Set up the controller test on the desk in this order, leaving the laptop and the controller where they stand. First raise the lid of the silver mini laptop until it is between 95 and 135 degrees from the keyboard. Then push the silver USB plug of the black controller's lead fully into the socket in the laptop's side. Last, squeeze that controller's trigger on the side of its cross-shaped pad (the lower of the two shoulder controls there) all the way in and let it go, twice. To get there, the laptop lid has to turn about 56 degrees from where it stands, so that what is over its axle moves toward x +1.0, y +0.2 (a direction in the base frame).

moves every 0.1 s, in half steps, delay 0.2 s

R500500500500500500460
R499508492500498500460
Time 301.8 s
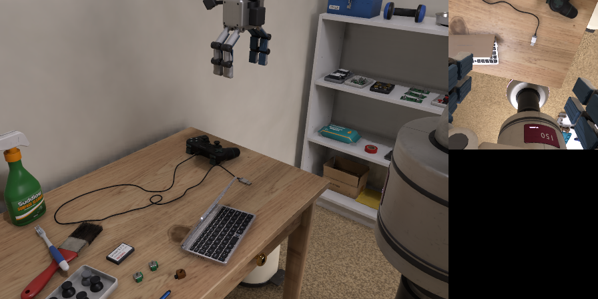C529 R511571469500600500564500577120e583479441

R500518479500498500460
R500536460500494500460
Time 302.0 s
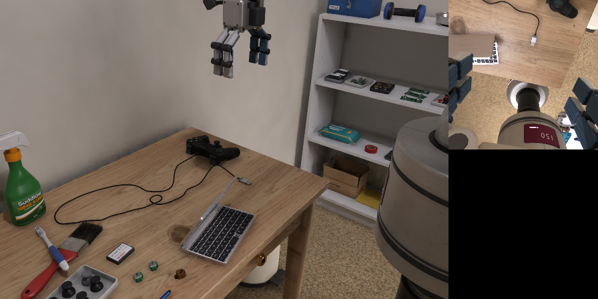C529 R511571469500600500563500577116e583479441

R500554441500492500460
R500566429500490500460
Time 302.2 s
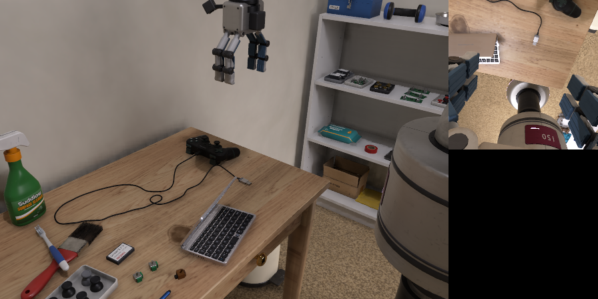C529 R511575465500600500562500578101e583479440

R499568427500490500460
R499568427500490500460
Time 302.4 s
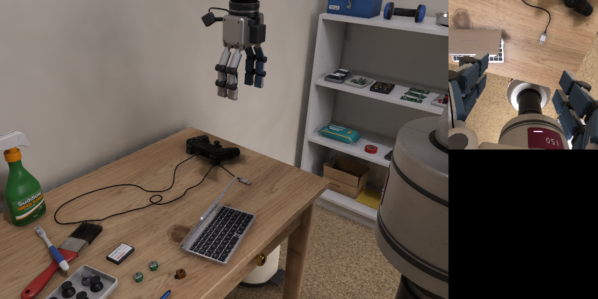C529 R511582457500600500559500581082e581479437

R501570424498490501460
R501568424498490501467
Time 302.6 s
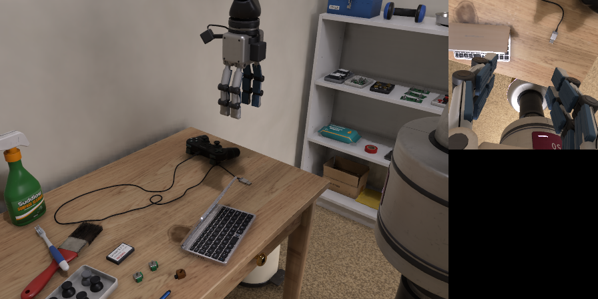C529 R511589450500600501556499583063e578481435

R501568424500490500500
R499566427500490500500
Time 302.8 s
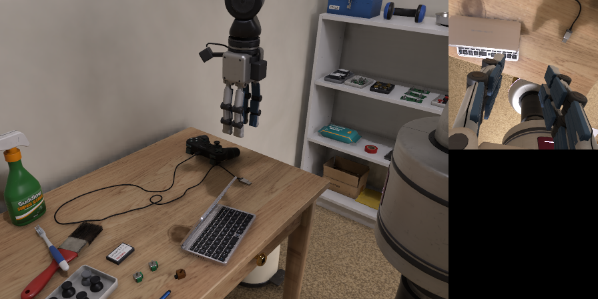C529 R511597441500600500553500585045e575482432

R500566429498490501500
R499562433498490501500
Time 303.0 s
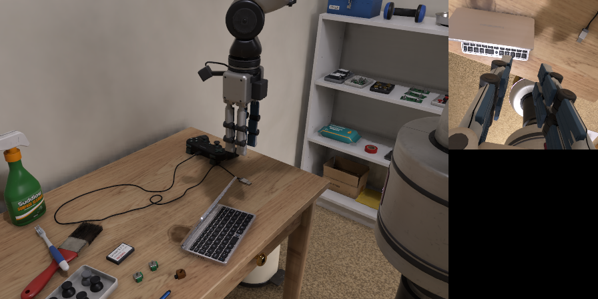C529 R511604434500600501550499587030e572485428

R499558437498490501500
R498548448500492500500
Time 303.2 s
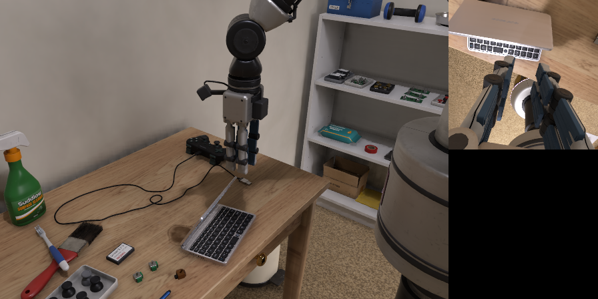C529 R511611426500600500547500588030e568488425

R501534464
R500518481499498503500
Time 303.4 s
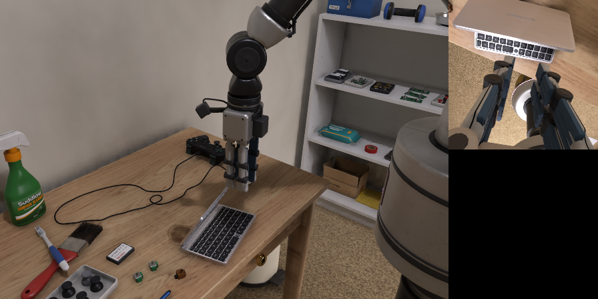C529 R511616420501600501544499590030e565491422

R500506494
hold
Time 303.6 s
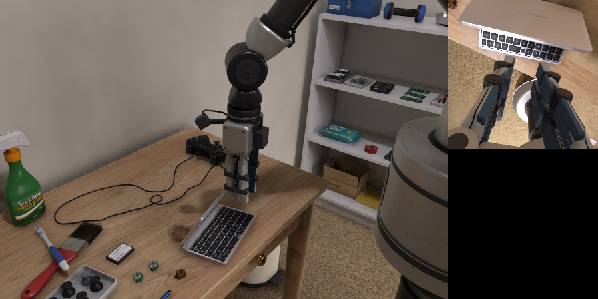C529 R511619418500600500543500590030e564492421

hold
R498512501
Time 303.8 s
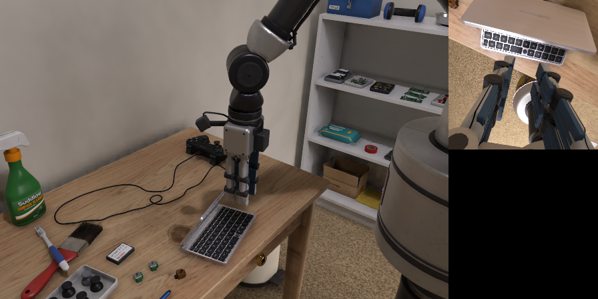C529 R511619418500600500543500590030e564492421

R496524501
R491536505
R483538507
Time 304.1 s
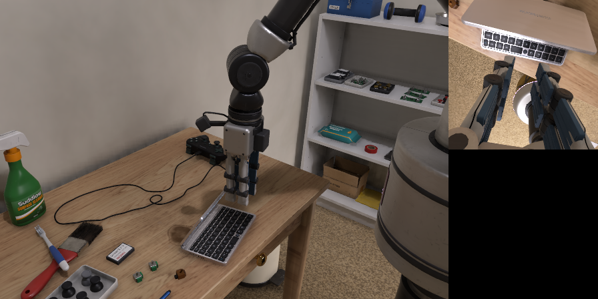C529 R511620418500600500543500590030e563493421

R477524512
R471504514
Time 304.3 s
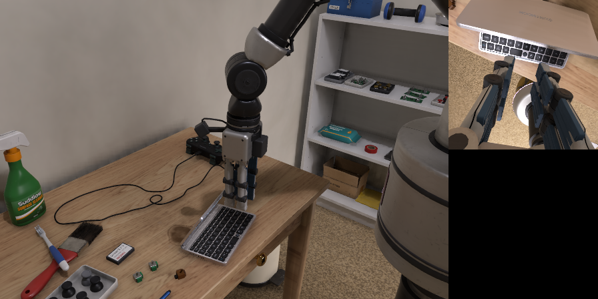C529 R509625419500600500543500590030e560497421

R467488515500500500500
R467484515
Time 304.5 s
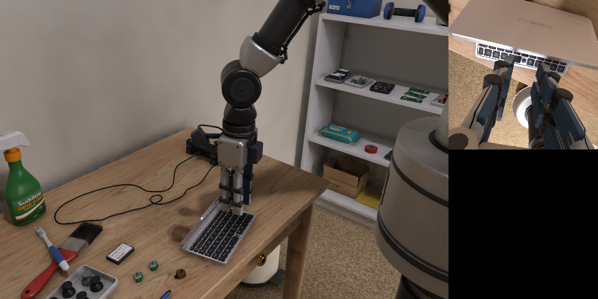C529 R507626420500600500543500590030e558498422

R464484518
R464484518
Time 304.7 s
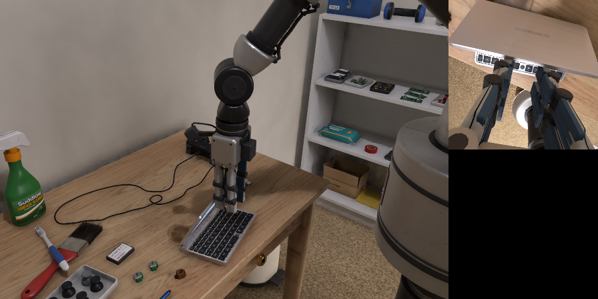C529 R503625421500600500543500590030e558499423

R462486519
R461490517
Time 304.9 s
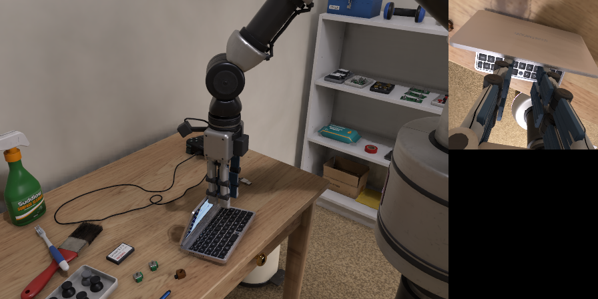C529 R499623423500600500543500590030e557501424

R461496517
R462498519
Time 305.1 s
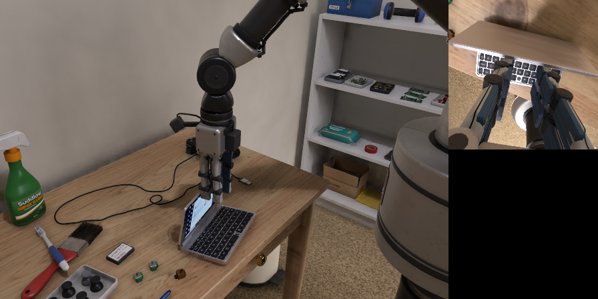C529 R496622425500600500543500590030e555502425

R464504518
R464506518
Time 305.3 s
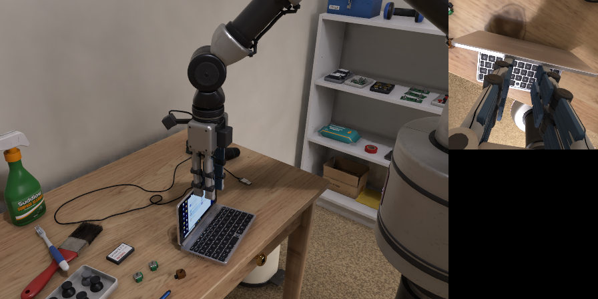C529 R492621427500600500543500590030e554505426

R471506514
R478506511
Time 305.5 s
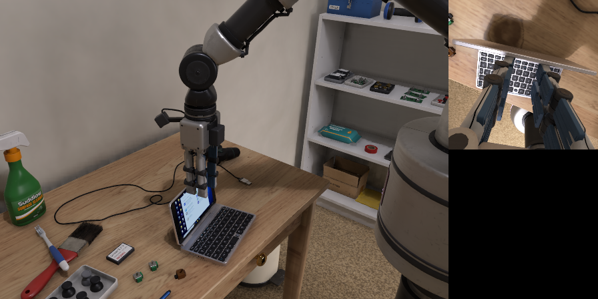C529 R488622429500600500543500590030e552508427

R489504506
hold
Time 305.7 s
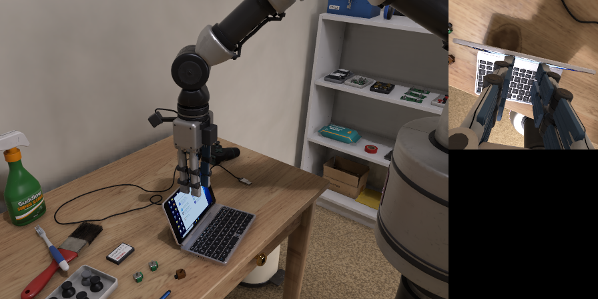C529 R485622430500600500543500590030e551510428

R500500500
hold
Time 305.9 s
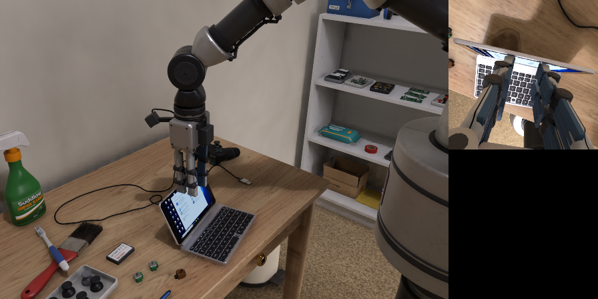C529 R484623431500600500543500590030e550510428

R500498500
R507490502
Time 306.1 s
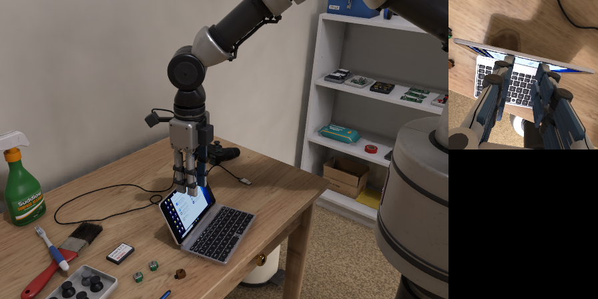C529 R484623431500600500543500590030e550510428

R515482508
R528476527500504500500
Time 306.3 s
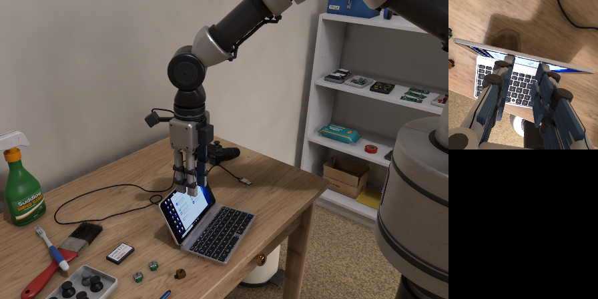C529 R484622431500600500543500590030e551509428

R538478546500506500500
R548488569500510500500
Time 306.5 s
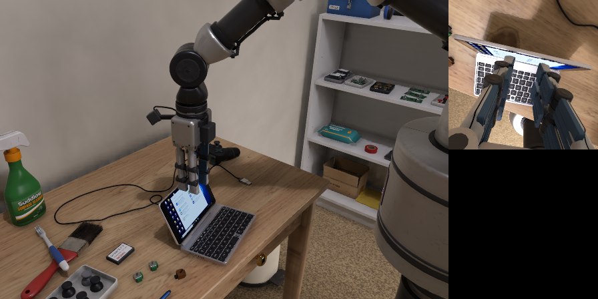C529 R487619433500600500544500590030e553506429

R550502583499514498500
R549510591499516498500
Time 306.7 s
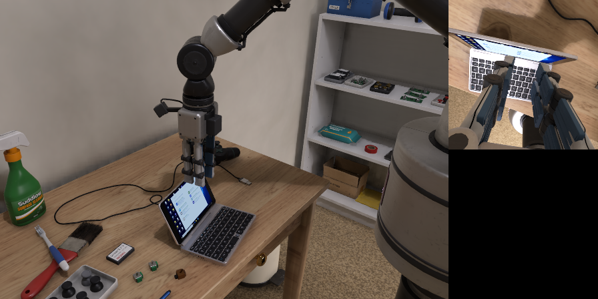C529 R490618438500600500546500589030e556502432

R547512592500516500500
R547522586502514499500
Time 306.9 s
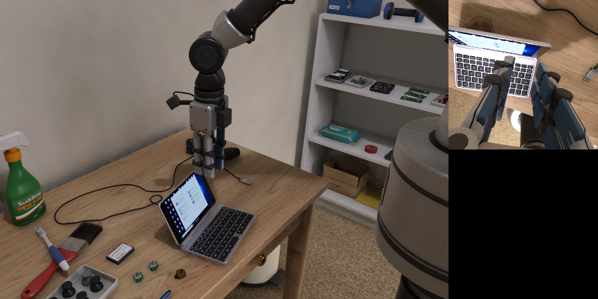C529 R496619447500600500551501586030e558501438

R542534577502512499500
R537550568502512499500
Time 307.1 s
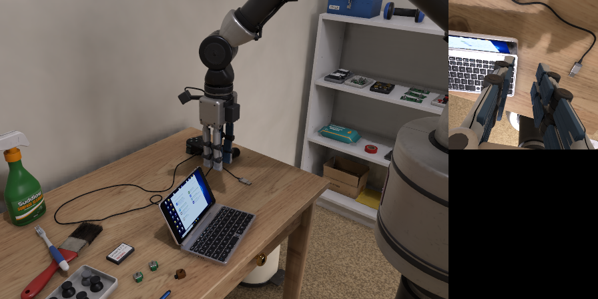C529 R501620457499600499556501583030e560500443

R534560565500512500500
R532564559500510500500
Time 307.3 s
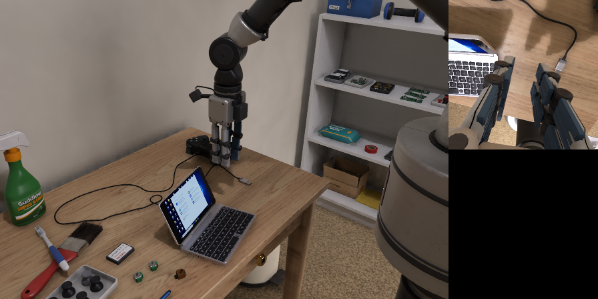C529 R505624465500600500559500581030e560502448

R531562557502510499500
R525548544502508499500
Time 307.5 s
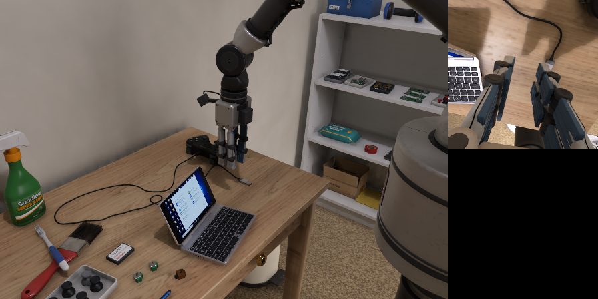C529 R509631472500600499563501578030e559506453

R516530529
R507514515
